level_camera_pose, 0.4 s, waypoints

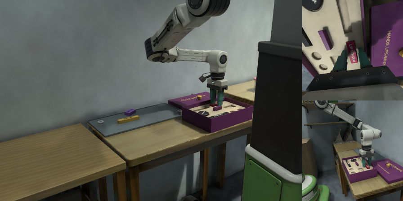R 319 473 1379, 0 100 -2, -55 2 84, 36. Base. Camera 535, -1 31 95, 100 2 0
R580618595500600498445502584036 B500500500

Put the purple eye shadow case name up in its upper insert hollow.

R579606595500600498445502584042
